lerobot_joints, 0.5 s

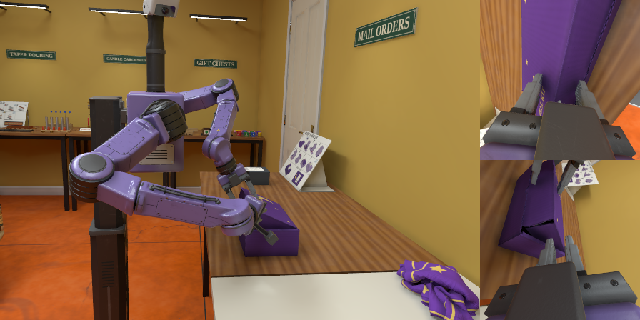R joints 115 139 45 121 -22 -71 -146, 324 -352 953, 55 79 -27, 43 1 90, 20. L joints 111 -20 67 102 -82 -83 55, 339 -166 931, 51 -6 -86, -86 9 -51, 59. Torso joints 786. Base. Camera 3 -1314 1306, 25 95 -19, 97 -25 4
{"right_j1.pos": 114.9, "right_j2.pos": 139.0, "right_j3.pos": 45.1, "right_j4.pos": 121.1, "right_j5.pos": -22.1, "right_j6.pos": -71.0, "right_j7.pos": -146.0, "right_grip.pos": 21, "left_j1.pos": 110.7, "left_j2.pos": -20.0, "left_j3.pos": 66.8, "left_j4.pos": 101.6, "left_j5.pos": -81.9, "left_j6.pos": -82.9, "left_j7.pos": 54.9, "left_grip.pos": 62, "t1.pos": 785.7, "forward.pos": 0.0, "left.pos": 0.0, "turn_left.pos": 0.0}

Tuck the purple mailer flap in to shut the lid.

{"right_j1.pos": 114.8, "right_j2.pos": 139.0, "right_j3.pos": 45.5, "right_j4.pos": 120.7, "right_j5.pos": -21.3, "right_j6.pos": -71.9, "right_j7.pos": -145.7, "right_grip.pos": 21, "left_j1.pos": 102.0, "left_j2.pos": -15.1, "left_j3.pos": 70.1, "left_j4.pos": 97.3, "left_j5.pos": -73.1, "left_j6.pos": -82.6, "left_j7.pos": 42.4, "left_grip.pos": 70, "t1.pos": 785.8, "forward.pos": -0.1, "left.pos": 0.0, "turn_left.pos": 0.0}
